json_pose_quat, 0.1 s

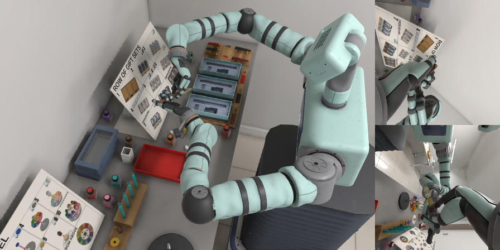R 516 -3 317, 22 68 -70, -74 58 33, 4, tips 15 28 104, 15 49 106, 5 38 52. L 550 11 355, 50 -40 77, -63 45 64, 0, tips 45 -84 66, 19 -42 54, 4 -41 53. Base. Camera 277 723 1142, 16 -59 -79, -97 -26 0
{"right": {"position": [0.516, -0.003, 0.317], "rotation": [0.252, -0.348, 0.854, 0.295], "gripper": 0.004, "thumb": [0.015, 0.028, 0.104], "index": [0.015, 0.049, 0.106], "middle": [0.005, 0.038, 0.052]}, "left": {"position": [0.550, 0.011, 0.355], "rotation": [0.840, 0.307, 0.140, 0.425], "gripper": 0.000, "thumb": [0.045, -0.084, 0.066], "index": [0.019, -0.042, 0.054], "middle": [0.004, -0.041, 0.053]}, "base": [0.000, 0.000, 0.000]}

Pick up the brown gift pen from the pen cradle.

{"right": {"position": [0.516, -0.003, 0.318], "gripper": 0.000, "thumb": [0.017, 0.043, 0.099], "index": [0.016, 0.035, 0.100]}, "left": {"position": [0.551, 0.011, 0.355], "rotation": [0.840, 0.307, 0.140, 0.426], "index": [0.019, -0.043, 0.051], "middle": [0.004, -0.043, 0.050]}}
